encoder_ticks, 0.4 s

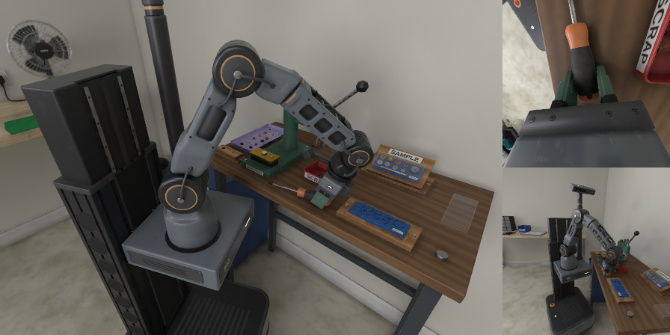R joints -21 21 110 13 66 -151, 393 167 858, -33 9 -94, 25 97 0, 33. Torso joints 385. Base. Camera 400 -472 1345, -27 80 -53, 95 32 -1
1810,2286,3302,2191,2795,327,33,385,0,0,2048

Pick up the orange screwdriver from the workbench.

1809,2264,3297,2188,2817,334,0,385,0,0,2048
